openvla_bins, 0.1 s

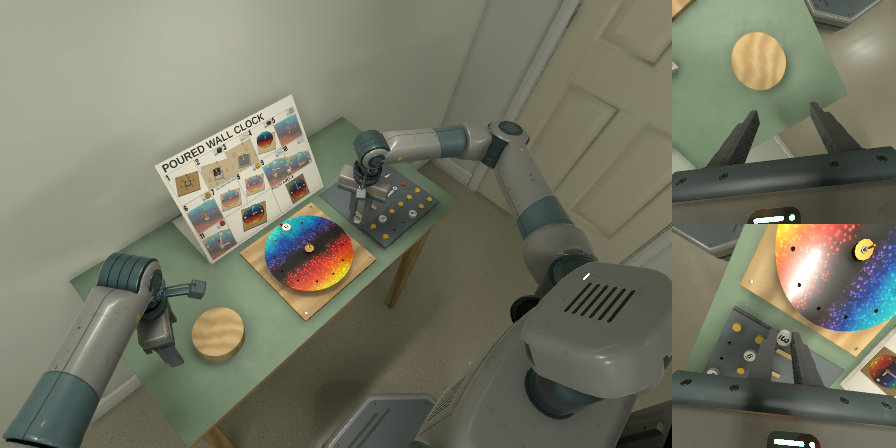R 62 -19 1149, -7 58 81, -93 -34 16, 22. L -326 231 820, -8 58 81, 36 78 -52, 80. Base. Camera 980, 8 -58 -81

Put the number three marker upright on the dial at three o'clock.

116 130 126 128 127 128 22 128 128 128 128 128 128 159 128 128 128
